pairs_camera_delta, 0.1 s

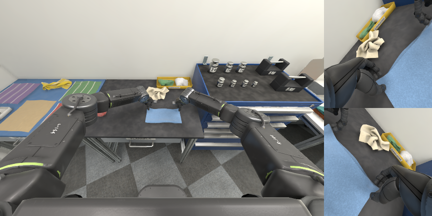R 121 3 782, 3 76 65, -17 -64 75, 22, tips 13 22 105, 20 57 105, 5 57 105, -8 34 55, -18 33 50. L -93 -4 786, -4 76 65, -17 64 -75, 22, tips 13 -22 104, 20 -57 105, 5 -57 105, -8 -34 55, -18 -33 50. Base. Head 0 50. Camera 1446, 0 -64 -77

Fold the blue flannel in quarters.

R: position x=-3 y=-8 z=-12 rotation rx=+2.2 ry=-4.4 rz=-4.0 grip=-1 thumb thumb_x=+0 thumb_y=+0 thumb_z=+0 index index_x=+0 index_y=+0 index_z=+0 middle middle_x=+0 middle_y=+0 middle_z=+0 ring ring_x=+0 ring_y=+0 ring_z=-1 little little_x=+0 little_y=+0 little_z=+0 | L: position x=-4 y=-9 z=-12 rotation rx=+2.7 ry=+4.1 rz=+3.3 grip=-1 thumb thumb_x=+0 thumb_y=+1 thumb_z=+0 index index_x=+0 index_y=-1 index_z=+0 middle middle_x=+0 middle_y=-1 middle_z=+0 little little_x=-1 little_y=+0 little_z=-1 | base forward=+0 left=+0 turn_left=+0.0 | head pan=+0.1 tilt=+0.0
